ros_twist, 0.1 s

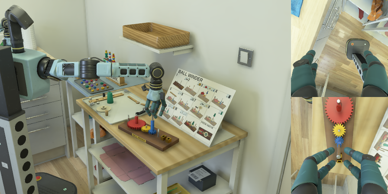R 160 -764 945, -1 0 -100, 96 -29 -1, 21, tips 19 -19 131, 19 19 131, -19 18 131, -19 -18 131. L 302 369 1047, 0 0 -100, 0 -100 0, 112, tips 19 66 131, 19 -66 131, -19 -66 131, -19 66 131. Base. Camera -1064 -1344 1620, 81 42 -40, 46 -89 0

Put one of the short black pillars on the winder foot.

right_twist: {linear: {x: 0.034, y: 0.049, z: 0.104}, angular: {x: 0.00, y: 0.00, z: 0.00}}
right_gripper: {position: 0.021}
right_thumb: {thumb_x: 0.000, thumb_y: 0.000, thumb_z: 0.000}
right_index: {index_x: 0.000, index_y: 0.000, index_z: 0.000}
right_middle: {middle_x: 0.000, middle_y: 0.000, middle_z: 0.000}
right_ring: {ring_x: 0.000, ring_y: 0.000, ring_z: 0.000}
left_twist: {linear: {x: 0.000, y: 0.000, z: 0.000}, angular: {x: 0.00, y: 0.00, z: 0.00}}
left_gripper: {position: 0.112}
left_thumb: {thumb_x: 0.000, thumb_y: 0.000, thumb_z: 0.000}
left_index: {index_x: 0.000, index_y: 0.000, index_z: 0.000}
left_middle: {middle_x: 0.000, middle_y: 0.000, middle_z: 0.000}
left_ring: {ring_x: 0.000, ring_y: 0.000, ring_z: 0.000}
cmd_vel: {linear: {x: 0.000, y: 0.000}, angular: {z: 0.00}}
